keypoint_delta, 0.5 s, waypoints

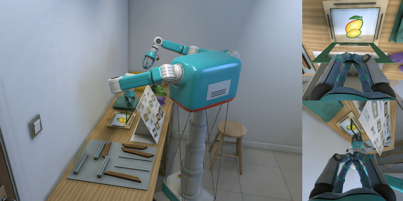R -18 681 1885, -41 81 -41, 9 -41 -91, 5, tips 0 -9 124, 9 0 123, 0 9 123, -9 0 123. L -128 929 1724, -2 100 -6, -57 4 82, 0, tips 0 6 122, 6 0 122, 0 -6 122, -6 0 122. Base. Camera 1079, 2 46 89, 100 -4 0

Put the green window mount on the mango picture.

R500500500501499496500503504t500500499i500500500m500499500r500500500 L500502500500500500500500500t500469472i462500458m500538458r538500458 B500500500
